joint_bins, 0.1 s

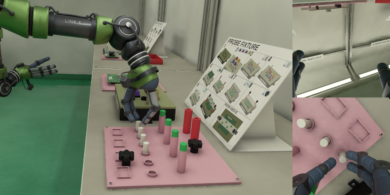R joints -9 -4 89 -33 -62 -121, 475 -208 42, -1 1 -100, -76 65 2, 17, tips 0 -18 145, 12 17 146, -12 17 146. L joints -8 -20 22 -113 -108 93, 148 365 79, 91 27 31, -32 94 13, 126, tips 0 75 145, 12 -74 147, -12 -74 147. Torso joints 816. Base. Camera 355 -961 325, 17 94 -28, 99 -16 6

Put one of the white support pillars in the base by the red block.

128 128 127 128 129 129 36 128 128 128 128 128 128 128 128 128 128 128 128 128 128 128 255 128 128 128 128 128 128 128 128 128 128 128 128 128
